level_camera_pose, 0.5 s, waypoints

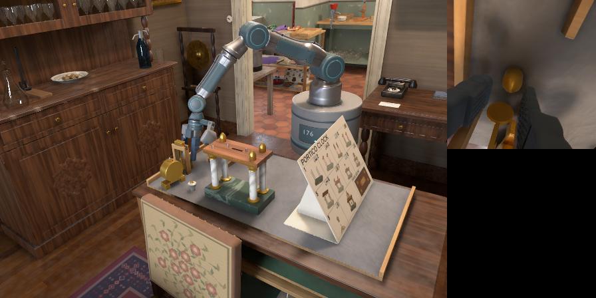R -186 732 1361, -16 96 -24, 81 -1 -58, 34. Base. Camera 796, -3 45 89, 100 6 0
R453683590484596476581499442034 B500500500

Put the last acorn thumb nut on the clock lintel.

R452692589483596476581500442034
